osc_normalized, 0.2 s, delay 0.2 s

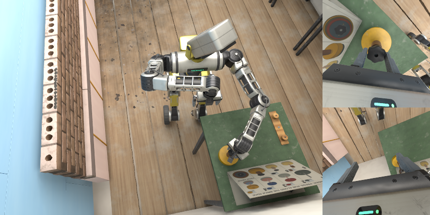R 341 9 357, 0 0 -100, 0 100 0, 110. L 566 173 131, -1 0 -100, -85 -52 0, 49. Base. Camera 783 -216 1401, -39 -1 -92, 6 100 -3

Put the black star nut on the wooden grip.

[0.000, 0.000, 0.000, 0.000, 0.000, 0.000, -1.00, -0.002, -0.001, -0.018, 0.000, 0.000, 0.000, 0.28, 0.000, 0.000, 0.000]
